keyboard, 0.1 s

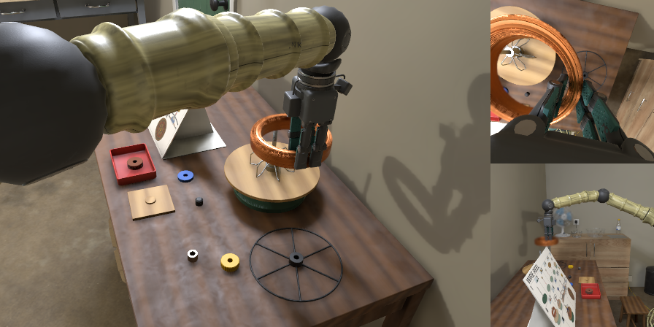R 132 458 647, 0 100 -1, 27 -1 -96, 26. Camera 697, 2 60 80, 100 -4 0

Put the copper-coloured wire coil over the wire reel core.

> a4 r6 w21 x10
